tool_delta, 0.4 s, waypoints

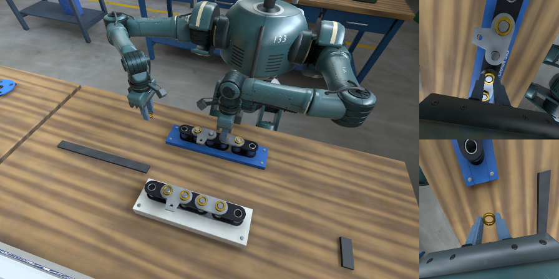R -203 574 567, 1 100 0, -29 0 -96, 27. L 75 583 486, 0 100 -1, 27 1 96, 20. Base. Camera 673, 3 78 62, 100 -4 0

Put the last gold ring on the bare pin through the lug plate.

R555501483500500500490 L459510458499501500527 B500500500
